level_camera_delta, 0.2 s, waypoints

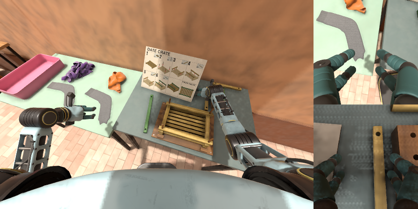R 359 653 509, 16 82 55, 96 0 -28, 85, tips 19 -50 131, 19 51 131, -19 51 131, -19 -50 131. L -359 502 279, 8 82 57, 99 0 -15, 38, tips 19 27 131, 19 -27 131, -19 -27 131, -19 27 131. Base. Head 0 57. Camera 1488, 0 84 54, 100 0 0

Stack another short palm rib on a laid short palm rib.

R500509501500500500479t500512500i500489500m500489500r500512500 L500500500500500500501t500499500i500500500m500500500r500500500 B500500500
